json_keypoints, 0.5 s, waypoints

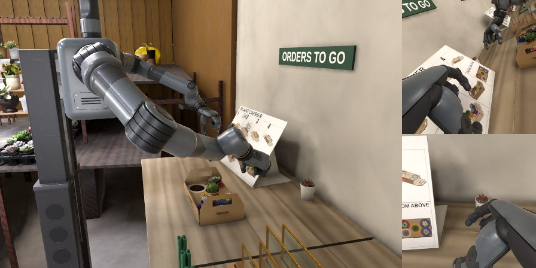R 588 -140 118, 8 58 -81, 97 -24 -7, 41, tips 17 7 123, 27 85 125, 6 44 75, -13 40 66. L 528 249 165, 13 -27 -95, -57 76 -30, 39, tips 17 -9 116, 27 -84 117, 6 -43 74, -13 -40 67. Base. Camera 178 -1102 540, 21 94 -26, 98 -22 -1
{"right": {"points": [578.0, -210.0, 214.9, 558.4, -133.1, 119.8, 617.7, -147.7, 115.5], "thumb": [17.0, 7.0, 123.5], "index": [27.1, 85.5, 125.2], "middle": [5.6, 44.0, 74.8], "ring": [-13.1, 40.0, 66.2]}, "left": {"points": [512.9, 281.8, 279.4, 511.7, 271.5, 156.3, 545.3, 226.6, 173.7], "thumb": [17.4, -8.7, 115.5], "index": [27.2, -84.4, 116.6], "middle": [5.6, -43.4, 74.5], "ring": [-13.1, -40.5, 66.9]}, "base": [0.0, 0.0, 0.000]}

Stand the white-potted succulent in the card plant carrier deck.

{"right": {"points": [716.0, -267.0, 215.5, 736.1, -191.0, 119.8, 780.9, -233.3, 115.4], "thumb": [16.3, 6.8, 123.5], "index": [26.5, 84.9, 125.2], "middle": [5.6, 44.0, 74.9], "ring": [-13.3, 40.2, 65.6]}, "left": {"points": [512.9, 282.0, 279.4, 511.7, 271.5, 156.3, 545.2, 226.9, 173.7], "thumb": [17.4, -8.5, 115.5], "index": [26.9, -84.4, 116.7], "middle": [5.6, -43.4, 74.6], "ring": [-13.2, -40.6, 66.4]}, "base": [-0.1, 0.0, 0.000]}
